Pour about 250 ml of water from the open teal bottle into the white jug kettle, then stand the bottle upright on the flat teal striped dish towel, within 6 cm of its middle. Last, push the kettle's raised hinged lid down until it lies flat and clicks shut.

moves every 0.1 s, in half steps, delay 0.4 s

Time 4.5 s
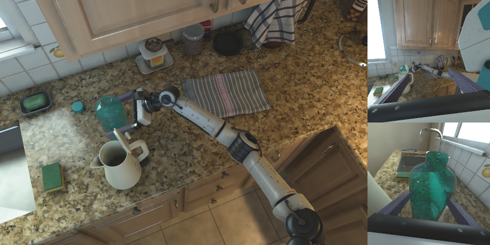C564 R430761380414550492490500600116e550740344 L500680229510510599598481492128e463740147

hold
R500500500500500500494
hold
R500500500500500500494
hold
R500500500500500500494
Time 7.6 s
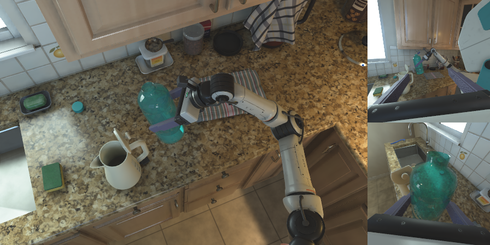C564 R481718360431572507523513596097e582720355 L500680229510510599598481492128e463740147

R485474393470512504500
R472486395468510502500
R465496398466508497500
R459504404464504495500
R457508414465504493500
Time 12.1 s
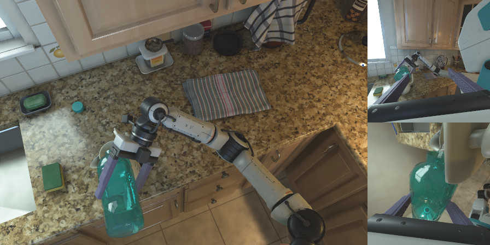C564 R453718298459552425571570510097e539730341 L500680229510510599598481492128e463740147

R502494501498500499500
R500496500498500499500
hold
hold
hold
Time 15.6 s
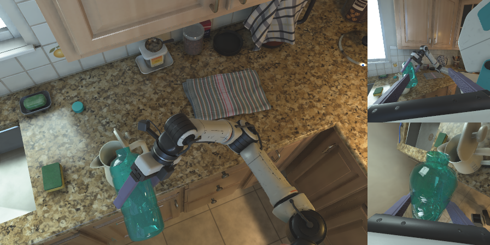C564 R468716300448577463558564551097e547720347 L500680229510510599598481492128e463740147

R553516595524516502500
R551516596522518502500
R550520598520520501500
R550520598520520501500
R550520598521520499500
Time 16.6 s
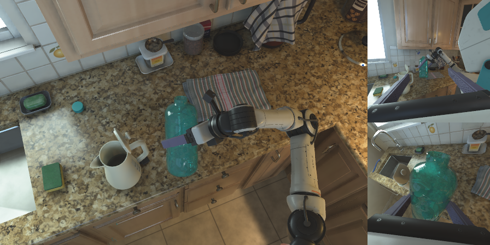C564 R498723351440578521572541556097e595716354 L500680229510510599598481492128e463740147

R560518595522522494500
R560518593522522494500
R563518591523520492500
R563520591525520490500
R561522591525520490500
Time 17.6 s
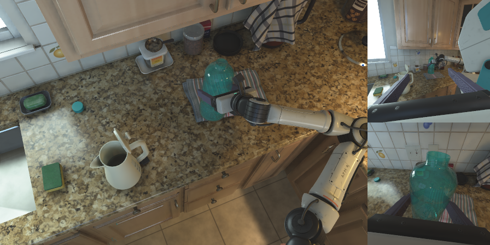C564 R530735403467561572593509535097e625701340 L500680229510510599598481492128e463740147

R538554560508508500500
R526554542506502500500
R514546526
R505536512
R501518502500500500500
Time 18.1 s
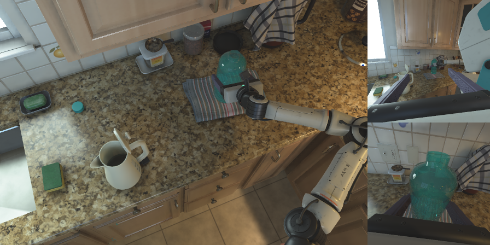C564 R543748424479552583597501524097e626700339 L500680229510510599598481492128e463740147

hold
hold
hold
R500498500
R500500500
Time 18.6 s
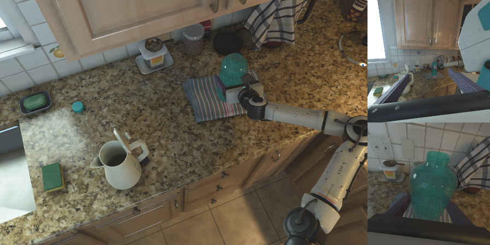C564 R545756428479550584597500525097e625701340 L500680229510510599598481492128e463740147

R500504500
R500506500
R501506498
R501506498
R499508498
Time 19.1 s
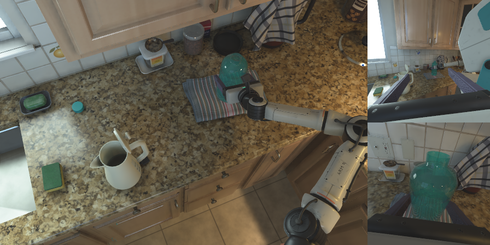C564 R545756428479550584597500525097e625701340 L500680229510510599598481492128e463740147

R500508500
R500508500
R500510500
R500512500
R500498500
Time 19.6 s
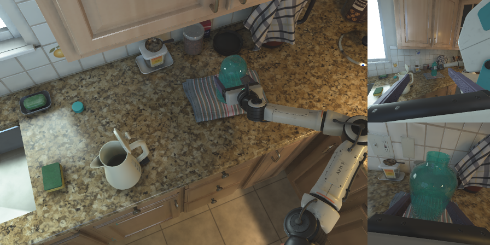C564 R545758428479550584597500525097e624701340 L500680229510510599598481492128e463740147

R500498500500500500500
hold
hold
hold
hold
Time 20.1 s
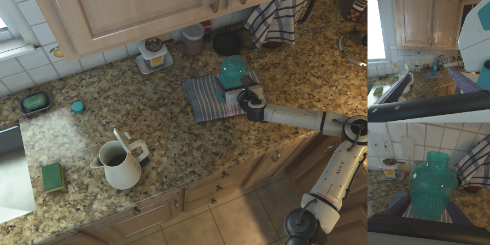C564 R545759428479550584597500524097e624701340 L500680229510510599598481492128e463740147

R500502500500500500517
hold
hold
hold
hold
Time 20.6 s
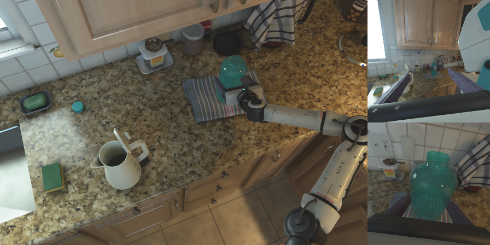C564 R545759427479550584597500524097e624702340 L500680229510510599598481492128e463740147

hold
R501498498
R503492490
R506486479
R510478463
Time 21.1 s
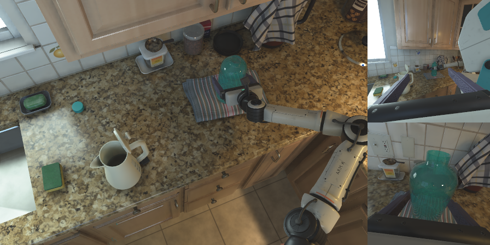C564 R545759427479550584597500524114e624702340 L500680229510510599598481492128e463740147

R513470450
R514462440
R516460434
R516464438
R513470450
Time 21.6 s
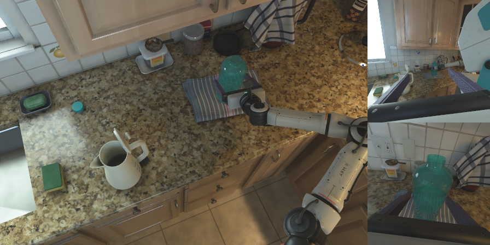C564 R547754420479550584597500525114e628698336 L500680229510510599598481492128e463740147

R507484473
R502496492
hold
hold
R496484491497502497460
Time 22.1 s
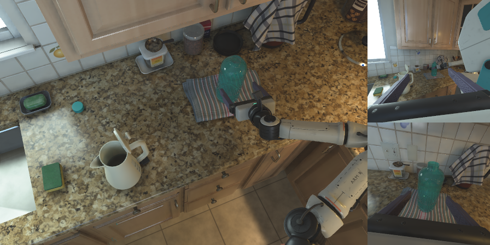C564 R551746406479550584597500525114e635692328 L500680229510510599598481492128e463740147

R489468478492502492460
R471462468487494488460
R455462459481486487460
R437470450478480488460
R420480441477476492460
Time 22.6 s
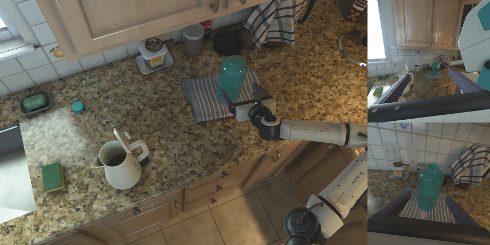C564 R550742403481553583597498524111e634692329 L500680229510510599598481492128e463740147

R411488439478472496460
R410490441482468499460
R413490446487466503460
R416486449490464506465
R419480454492464508500
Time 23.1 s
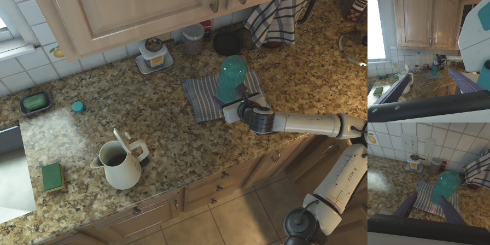C564 R532735389472570566590496543053e625696338 L500680229510510599598481492128e463740147

R424476459494464509500
R427472462496464507500
R431466463498464508500
R435464464500464508500
R436464466500464506500
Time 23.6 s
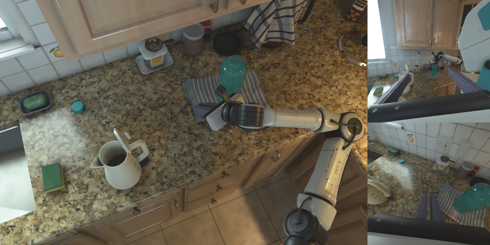C564 R509731375450574546571505570000e613707347 L500680229510510599598481492128e463740147

R440464468503462505500
R442466468503462503500
R447470467503464503500
R447474467503464503500
R449480468504464501500
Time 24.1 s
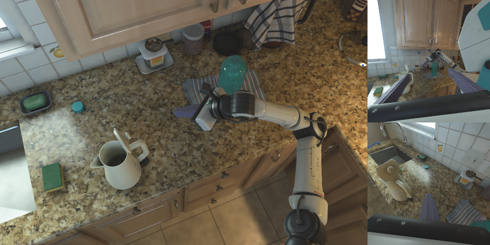C564 R491721366433571524542508590000e594722354 L500680229510510599598481492128e463740147

R449482466504464499500
R450492464507470498500
R450502464509476498500
R458510470506484500500
R470512480504492499500
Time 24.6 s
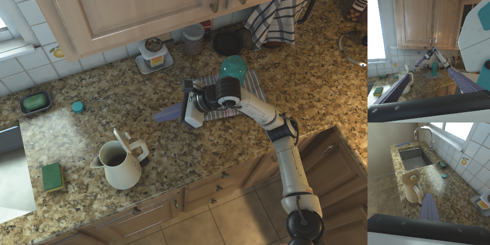C564 R477714357428570502508505600000e574724354 L500680229510510599598481492128e463740147

R486508490
hold
R500500500
hold
R498500499
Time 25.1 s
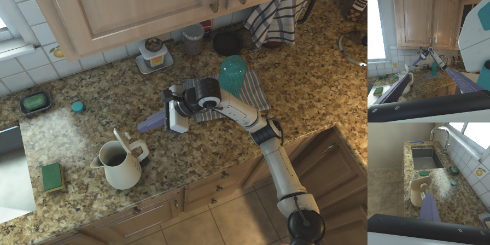C564 R467716350430571496495500600000e564725353 L500680229510510599598481492128e463740147

R488502493
R474504483
R463500478
R457496476
R455494476
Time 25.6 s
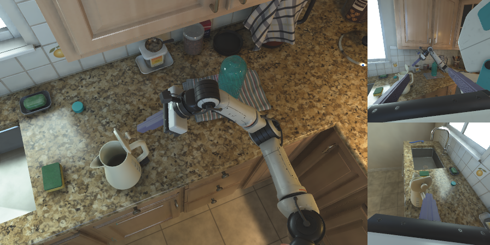C564 R466716349430571496495500600000e563725353 L500680229510510599598481492128e463740147

R453494473
R453496473
R455502476
R457510476
R461518475
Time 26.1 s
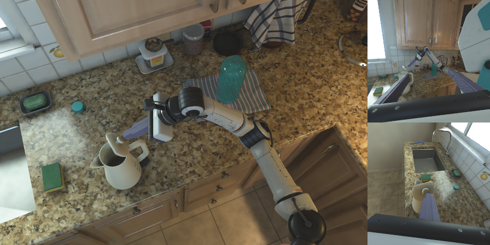C564 R455715342430571496495500600000e552723349 L500680229510510599598481492128e463740147

R470522480
R481522487
R490514491
hold
hold
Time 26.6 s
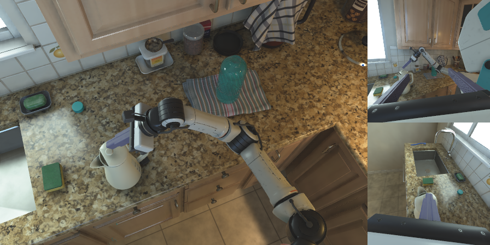C564 R444719336430571496495500600000e544723346 L500680229510510599598481492128e463740147

hold
hold
R498504499
R495508497
R495510495
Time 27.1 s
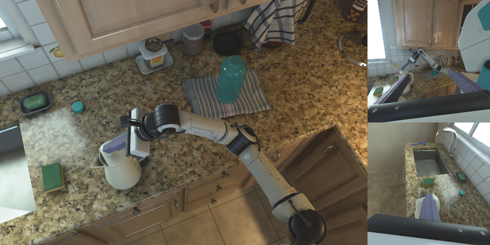C564 R442720335430571496495500600000e544724345 L500680229510510599598481492128e463740147

R497514495
R497518497
R497522497
R497526497
R499532498
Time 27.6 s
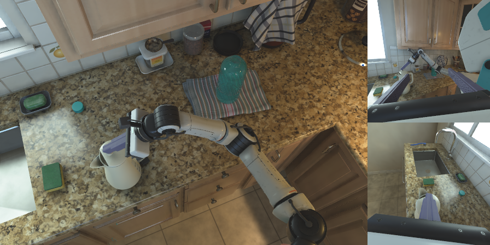C564 R442721335429570497496500600000e544725345 L501680229510510599598481492128e463740147

R500532500
R499502502499500496500
hold
hold
hold
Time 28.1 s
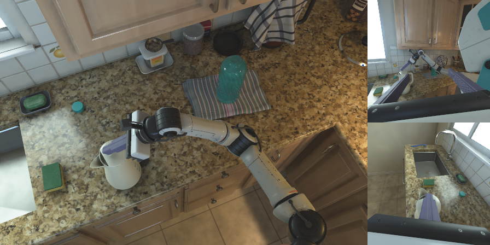C564 R442722334427568497495500600000e545726346 L501680228510510599598481492128e463740147

hold
hold
R502486499501500498540
R508468500501500498540
R520448501500500500540
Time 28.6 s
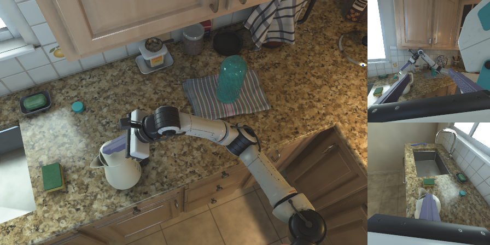C564 R442722334429570497495500600000e544725345 L500680229510510599598481492128e463740147

R532436502500500500540
R543432503500500500540
R545438502500500500540
R539450500500500500540
R529466501500500500540
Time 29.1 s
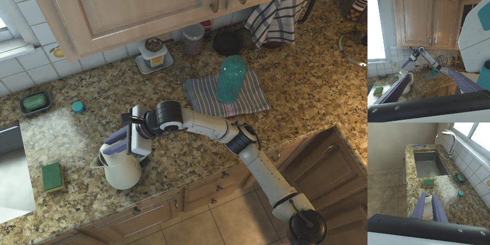C564 R446712334429571497495500600040e544719345 L500680229510510599598481492128e463740147

R516484502501500498528
hold
hold
hold
hold
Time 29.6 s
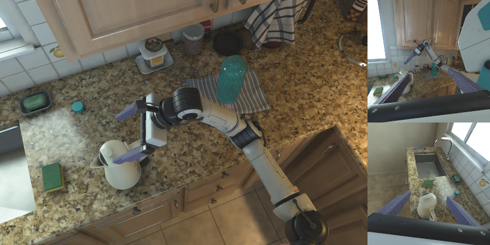C564 R455700335429571497495500600128e546713347 L500680229510510599598481492128e463740147

hold
hold
hold
hold
hold
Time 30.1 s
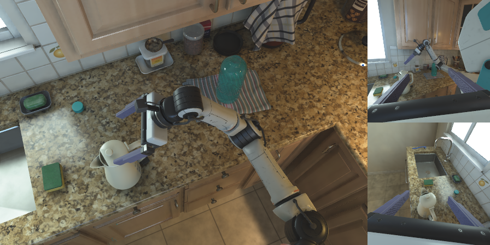C564 R455700335430571497495500600128e545713346 L500680229510510599598481492128e463740147

hold
hold
hold
hold
hold
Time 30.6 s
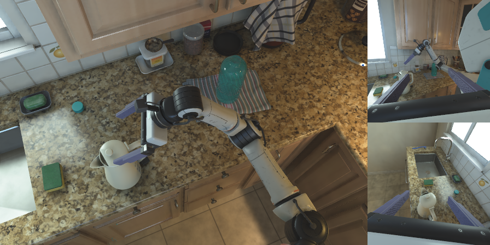C564 R455700335430571497495500600128e545713346 L500680229510510599598481492128e463740147

hold
hold
hold
hold
hold
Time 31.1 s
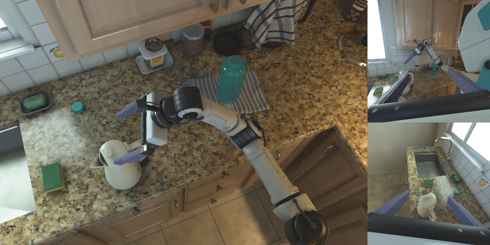C564 R455700335430571497495500600128e545713346 L500680229510510599598481492128e463740147

done
